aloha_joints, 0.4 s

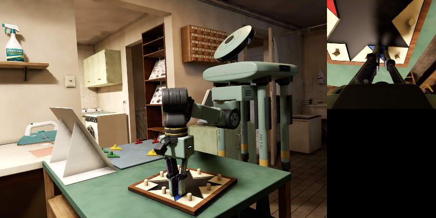R joints -1 105 -95 51 -75 95 36, 821 301 34, 0 -1 -100, -27 96 -1, 9. Torso joints 581. Base. Camera 1194 773 294, -58 -81 -6, -81 58 -5
[-0.019, 1.829, -1.665, 0.891, -1.317, 1.667, 0.636, 0.07, 0.581, 0.000, 0.000, 0.000]

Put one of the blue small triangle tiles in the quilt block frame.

[-0.021, 1.829, -1.665, 0.886, -1.318, 1.667, 0.624, 0.20, 0.581, 0.000, 0.000, 0.000]
